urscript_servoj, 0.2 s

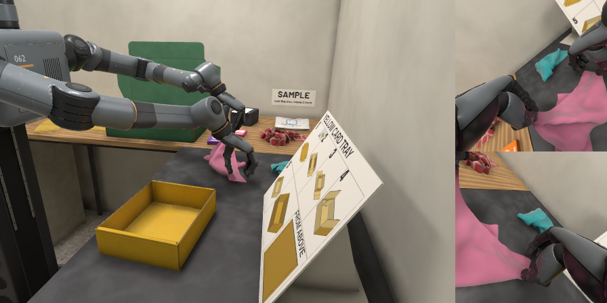R joints 71 14 -78 60 47 -54 56, 694 90 39, -4 -1 -100, 96 27 -4, 34, tips 17 22 124, 26 72 125, 6 72 124, -15 72 121. L joints 41 66 -46 104 49 -61 47, 649 275 120, 0 -1 -100, -100 2 0, 0, tips 16 -36 122, 23 -46 123, 6 -49 124, -13 -48 121. Torso joints 633. Base. Camera 803 -809 444, -15 92 -35, 99 16 1
servoj([1.2454, 0.2459, -1.3531, 1.0403, 0.8211, -0.9401, 0.9785]) # right
rq_move(166) # right
set_thumb([0.017, 0.022, 0.124]) # right
set_index([0.026, 0.072, 0.125]) # right
set_middle([0.006, 0.072, 0.124]) # right
set_ring([-0.015, 0.072, 0.121]) # right
servoj([0.7161, 1.1560, -0.8018, 1.8182, 0.8496, -1.0630, 0.8286]) # left
rq_move(255) # left
set_thumb([0.016, -0.036, 0.122]) # left
set_index([0.023, -0.046, 0.123]) # left
set_middle([0.006, -0.049, 0.124]) # left
set_ring([-0.013, -0.048, 0.121]) # left
set_torso([0.633])
set_base([0.000, 0.000, 0.0000])

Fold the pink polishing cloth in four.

servoj([1.2404, 0.2245, -1.3600, 1.0062, 0.8144, -0.9226, 0.9757]) # right
rq_move(165) # right
set_thumb([0.016, 0.022, 0.124]) # right
set_middle([0.006, 0.073, 0.124]) # right
rq_move(254) # left
set_thumb([0.018, -0.045, 0.120]) # left
set_index([0.023, -0.041, 0.121]) # left
set_middle([0.006, -0.047, 0.123]) # left
set_ring([-0.013, -0.049, 0.121]) # left
set_base([0.000, 0.000, 0.0001])
